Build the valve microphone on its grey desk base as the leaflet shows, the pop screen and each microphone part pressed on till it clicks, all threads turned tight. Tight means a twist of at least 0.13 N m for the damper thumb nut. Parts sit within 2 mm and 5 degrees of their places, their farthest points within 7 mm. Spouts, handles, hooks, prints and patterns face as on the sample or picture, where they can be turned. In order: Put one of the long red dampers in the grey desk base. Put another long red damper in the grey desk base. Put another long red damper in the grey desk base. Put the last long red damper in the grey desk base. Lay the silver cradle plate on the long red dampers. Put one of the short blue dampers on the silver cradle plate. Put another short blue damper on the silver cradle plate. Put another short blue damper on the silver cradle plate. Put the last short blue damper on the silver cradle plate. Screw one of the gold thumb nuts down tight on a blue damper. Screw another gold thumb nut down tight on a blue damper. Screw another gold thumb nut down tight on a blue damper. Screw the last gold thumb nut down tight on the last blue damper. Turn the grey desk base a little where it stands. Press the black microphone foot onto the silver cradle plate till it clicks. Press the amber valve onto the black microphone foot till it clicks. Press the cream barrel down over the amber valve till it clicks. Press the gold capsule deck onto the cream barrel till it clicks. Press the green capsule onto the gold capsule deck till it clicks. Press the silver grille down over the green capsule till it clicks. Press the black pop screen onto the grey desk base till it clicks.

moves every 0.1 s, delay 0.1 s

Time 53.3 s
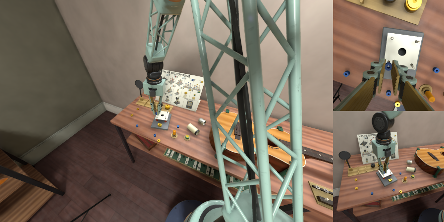C542 R480635399499600500598501478015e512465325 E495542

R499501500
hold
hold
R500504500
R500508500
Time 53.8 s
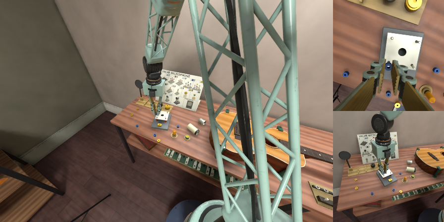C542 R479636399500600500598500478015e512465325 E495542

R500513500
R500515500
R500515500
R500513500
R500507500
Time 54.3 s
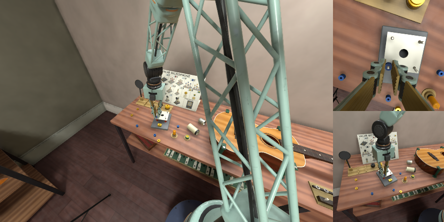C542 R480643399500600500598500478015e510468329 E495542

hold
hold
hold
R500501500500500500517
hold
hold
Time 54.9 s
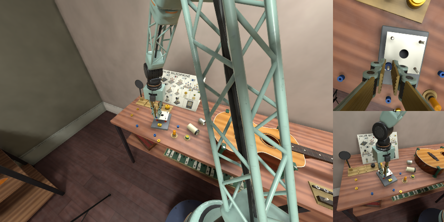C542 R480644399500600500598500478015e510468330 E495542

hold
hold
hold
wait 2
R500490500
R498481499
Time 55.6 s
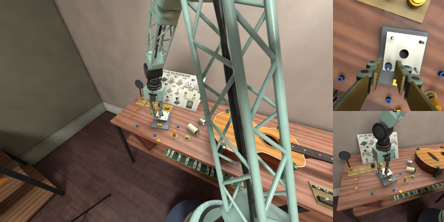C542 R480644399500600500598500478032e510468330 E495542

R489475496
R477480494
R462493489
R453507486
R448518484
